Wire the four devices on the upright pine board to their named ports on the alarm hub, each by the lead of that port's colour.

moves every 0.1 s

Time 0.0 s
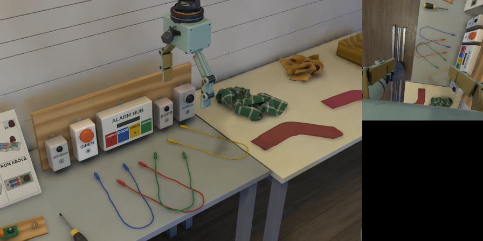C534 R500681552500600500441500580176e601539532

R500500500500500500460
R499502501500501500460
R499504503500504500460
R497509506500508501460
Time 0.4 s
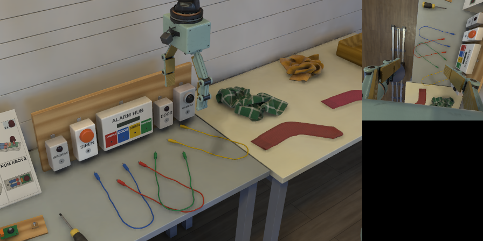C534 R500682553500600500444500583143e600539532

R495513510501513502460
R493518512501516502460
R493519513501518502460
R492520514501518502460
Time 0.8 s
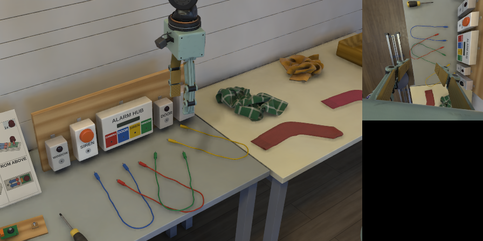C534 R497690558498600501466498594086e596542534

R492520515502518503460
R492521515502519503460
R493519514502519503460
R493520514501519503473
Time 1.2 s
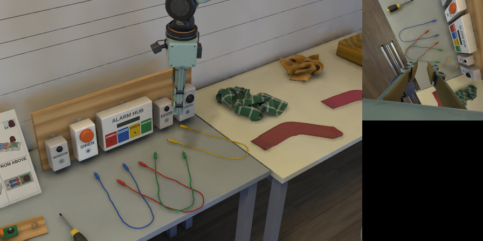C534 R493699565496600504493496600028e591545537

R492520514501519503500
R492519515502518502500
R492520514502518502500
R492521514502519503500
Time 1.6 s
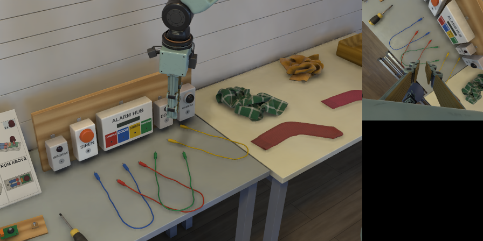C534 R490707571495600507522494597023e585550541

R493520515502519503500
R493520515502518503500
R492520515502518503500
R493520514502519503500
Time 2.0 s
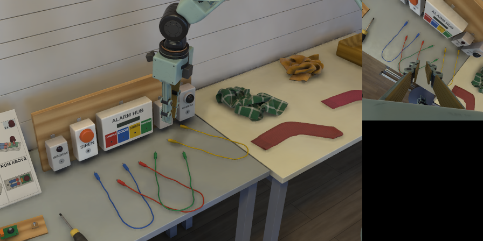C534 R487716577494599511548494588023e580555544

R492520514501519502500
R493521514501519502500
R492523515502518503500
R492523514502518503500
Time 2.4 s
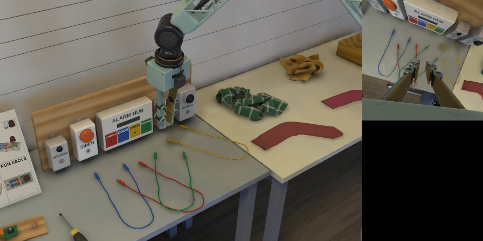C534 R483725583494599513571494571023e573562547

R492524514502519503500
R492526515502519503500
R492526515502518503500
R491527515502518502500
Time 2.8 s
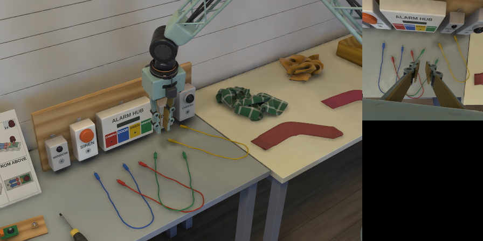C534 R480735589496599516586496551023e566570550

R491528515502519502500
R491530515502519503500
R492530516502518503500
R492529515502517503500
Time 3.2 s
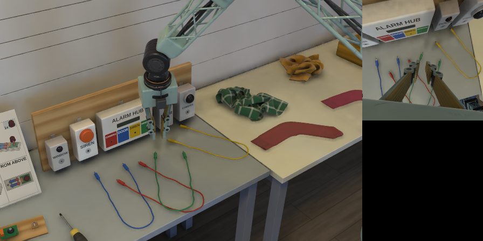C534 R476749596499598519598497521023e557581554

R493527513501516503500
R494521509501512503500
R496513506501507502500
R498507503501504501500
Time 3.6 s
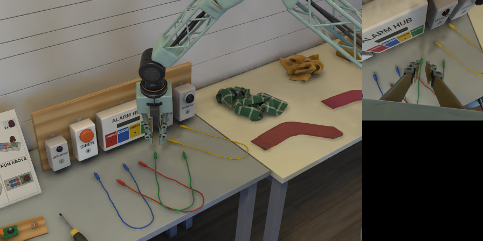C534 R474757600500598520600499505023e552589557

R499503502
hold
hold
hold
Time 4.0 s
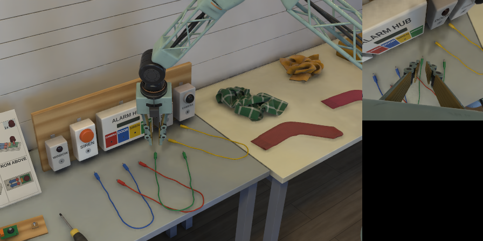C534 R474758600499598520600500504023e552589558

R500505500
R499513500
R498526500
R498535500
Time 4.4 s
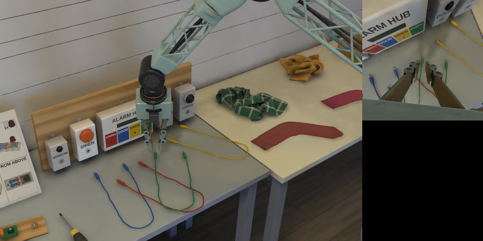C534 R473763600500598520600499504023e549593558

R499534500
R500527500
R500518500
R500512500
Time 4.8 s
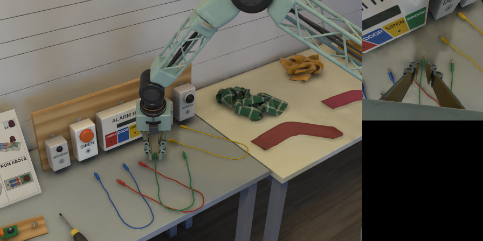C534 R473775600500598520600499504023e545601560

R501505500
R501503500500500501490
R501503500500500500490
R500503500500500500490
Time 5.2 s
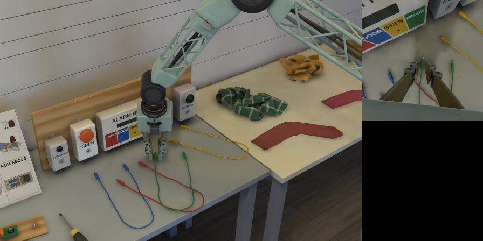C534 R473776600499598520600500505021e545602560

R500503500500500500490
R500502500500500500488
hold
hold
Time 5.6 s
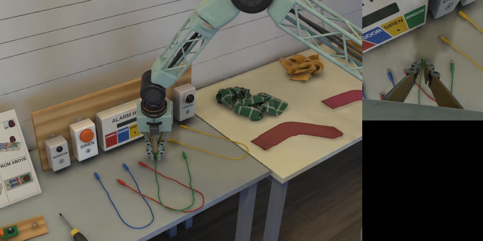C534 R473776600499598520600500505010e545602560

hold
hold
hold
R498496500500498500500
R496488499500496500500
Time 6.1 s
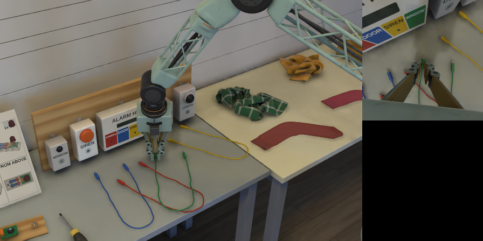C534 R473776600499598520600500506010e545601560

R493474497500493500500
R488465494500491500500
R478468488500490499500
R467478483500489499500
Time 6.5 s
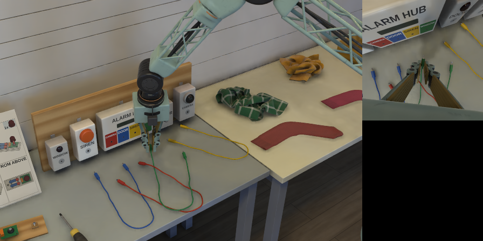C534 R468763597496598520598500518010e548595557

R458492479500490499500
R453499476500491501500
R450502474500491502500
R450501473500491502500
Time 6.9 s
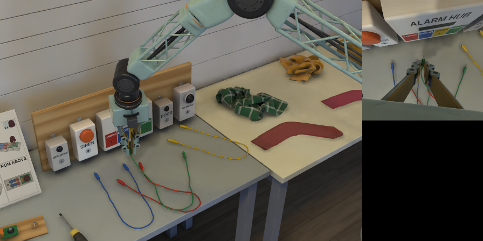C534 R449761588496598519595498532010e541603550

R449501473500490502500
R450503474500490502500
R450502474500491503500
R450501475500491503500
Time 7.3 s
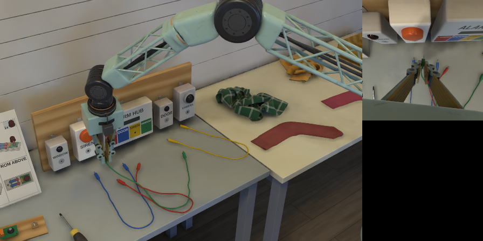C534 R428761576493598518590498544010e533617543

R449501474500491503500
R450503475500491502500
R453503481500491502500
R459504489500493503500
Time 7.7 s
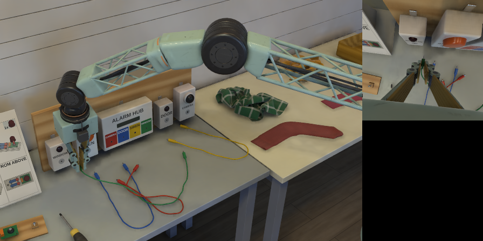C534 R407761566492598517583497556010e524638537

R471504500500496503500
R483503507
R492502508
hold
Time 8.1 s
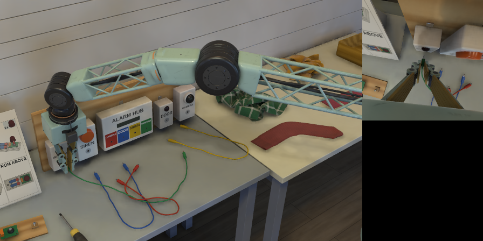C534 R399763567489598516581499558010e522651537

R499500502500500501500
hold
hold
hold
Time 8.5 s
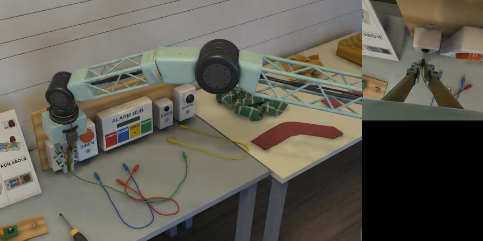C534 R399763567488598516581500559010e522650538

R498500502
R497501504
R496502506
R496501506
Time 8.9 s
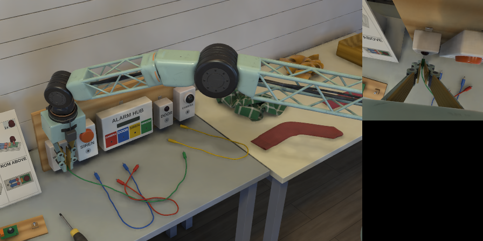C534 R397763569489598516581500558010e521654538

R494501507
R493500509
R491501511
R492501511
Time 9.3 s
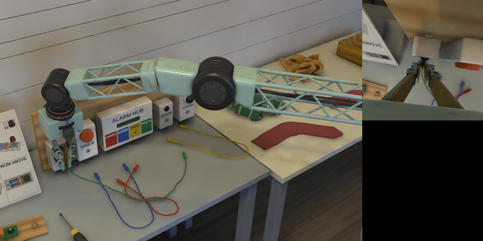C534 R395763572489598515581500558010e520665540

R493501510
R494501508
hold
hold
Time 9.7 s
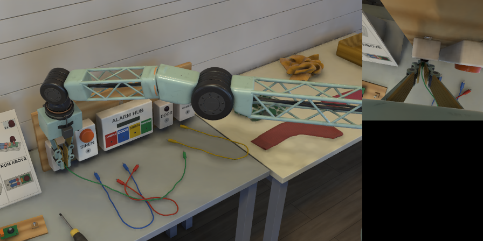C534 R395763572490598515581499559010e520674541

hold
R497501503
R499501500
R501501499
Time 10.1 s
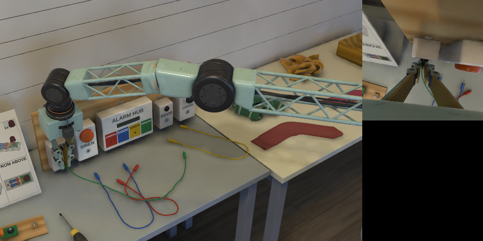C534 R395763572488598516581500559010e520667541

hold
R501500500
hold
hold
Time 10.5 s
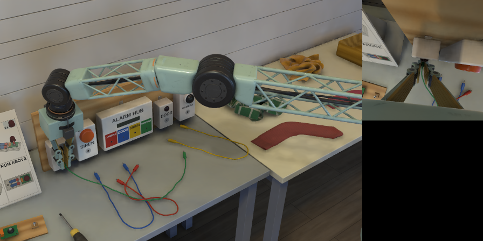C534 R395763572488598516581500559010e520663540

R501501500500500500513
R501500501
hold
R500498499
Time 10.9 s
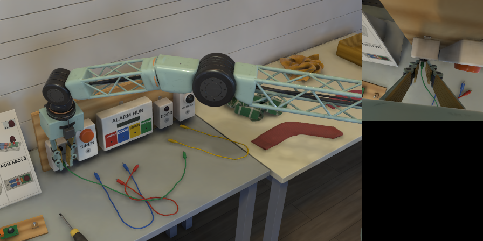C534 R395763572488598516581500559023e520663541

R503495495
R506490492
R512482490501501500500
R520479491500502500500
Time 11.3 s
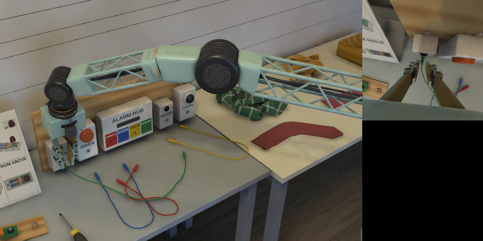C534 R398758569488598517581500558023e522651539

R531483498500503500500
R540491508500505499500
R546499514499507499500
R550501517499508499500
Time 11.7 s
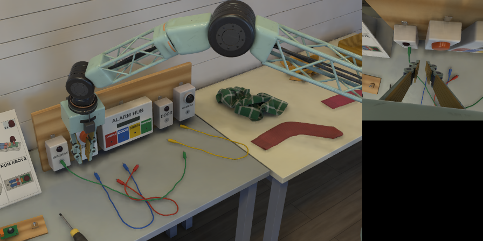C534 R416755572488598518586501551023e530623539

R553500518499508498500
R553500517499508497500
R553501518499508497500
R552501518500508497500
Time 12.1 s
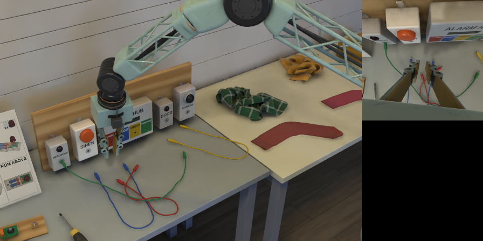C534 R438755580489598519591502542023e539604544

R552502518500508497500
R552502518500508497500
R552501519500508498500
R552501519499508498500
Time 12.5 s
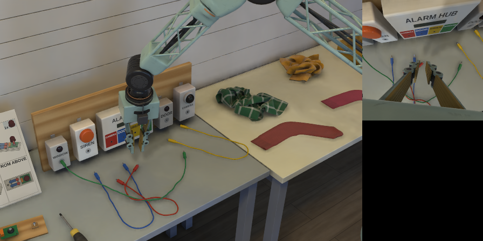C534 R458756586491598520595502532023e548591549

R552502518499508497500
R552502518500508497500
R552502518500508497500
R552501519500508497500
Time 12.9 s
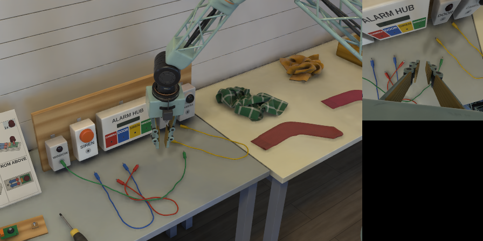C534 R483756595494598520598502520023e556582554

R548502518500508497500
R543502515500507498500
R532501511500505498500
R520501508500504498500
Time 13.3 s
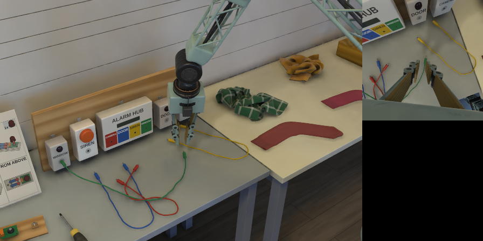C534 R499756600495598520599502512023e563576560

R509501505
R504501503
hold
R500500500
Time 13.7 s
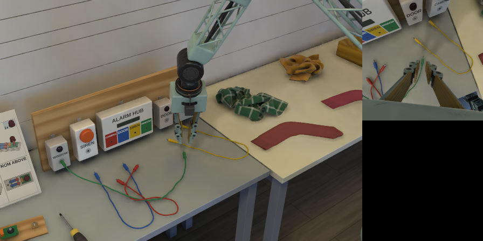C534 R501757601497598520599501511023e564575561

hold
hold
R500506500
R500514500500501500500
